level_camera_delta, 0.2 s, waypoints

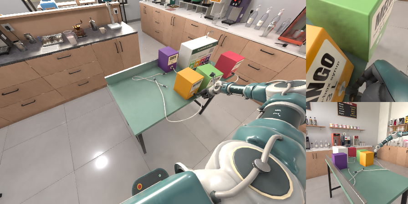R 355 629 553, -68 71 17, 67 51 54, 2, tips 15 35 124, 16 58 125, 7 45 62, -10 43 56, -22 42 51. Base. Camera 686, 0 79 61, 100 1 0

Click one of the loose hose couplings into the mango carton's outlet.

R495499503500501501498t505526489i505473488m500500500r500500500l501499501 B500500500
